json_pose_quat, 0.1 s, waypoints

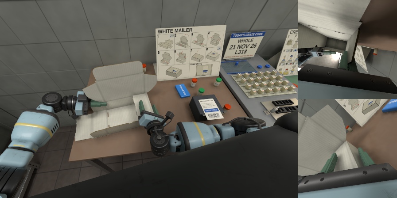R 494 -103 870, 98 -3 -19, -14 -80 -58, 66. L 568 103 862, -2 -94 -33, 100 -2 0, 3. Base. Head -15 52. Camera 154 -19 1367, 60 -16 -79, -26 -97 0
{"right": {"position": [0.494, -0.103, 0.870], "rotation": [0.190, -0.728, 0.253, -0.609], "gripper": 0.066}, "left": {"position": [0.568, 0.103, 0.862], "rotation": [0.405, 0.582, 0.571, -0.413], "gripper": 0.003}, "base": [0.000, 0.000, 0.000], "head": [-0.262, 0.906]}

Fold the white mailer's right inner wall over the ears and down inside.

{"right": {"position": [0.494, -0.101, 0.867], "rotation": [0.158, -0.751, 0.228, -0.600]}, "left": {"position": [0.568, 0.101, 0.862], "rotation": [0.399, 0.580, 0.574, -0.418], "gripper": 0.000}, "base": [-0.001, 0.000, 0.000], "head": [-0.255, 0.894]}
